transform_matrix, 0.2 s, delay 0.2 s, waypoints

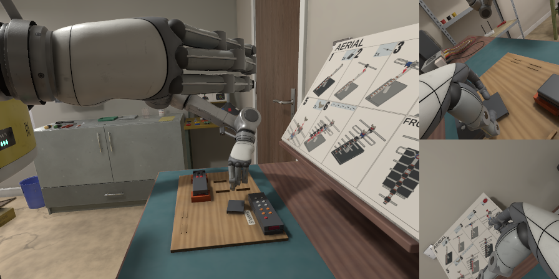R 504 -327 425, 67 73 -14, 74 -68 1, 104, tips 9 -10 133, 25 112 135, 7 113 135, -11 113 131. L 664 45 65, -14 -6 -99, 44 89 -12, 12, tips 16 -31 122, 18 -70 124, 6 -47 80, -11 -43 71. Base. Camera 448 -627 410, 21 95 -25, 97 -23 -6
right matrix: 0.083 0.736 0.672 0.504 0.110 -0.677 0.728 -0.327 0.990 0.014 -0.137 0.425; gripper: 0.104; thumb: 0.009 -0.010 0.133; index: 0.025 0.112 0.135; middle: 0.007 0.113 0.135; ring: -0.011 0.113 0.131
left matrix: -0.887 0.440 -0.140 0.664 0.451 0.890 -0.062 0.045 0.097 -0.118 -0.988 0.065; gripper: 0.012; thumb: 0.016 -0.031 0.122; index: 0.018 -0.070 0.124; middle: 0.006 -0.047 0.080; ring: -0.011 -0.043 0.071
base: 0.000 0.000 0.000

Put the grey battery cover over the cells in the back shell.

right matrix: 0.082 0.736 0.672 0.505 0.111 -0.676 0.728 -0.327 0.990 0.015 -0.137 0.425
left matrix: -0.909 0.391 -0.145 0.667 0.404 0.912 -0.072 0.037 0.104 -0.124 -0.987 0.061; index: 0.018 -0.070 0.123; ring: -0.011 -0.043 0.070
base: 0.000 -0.001 0.000
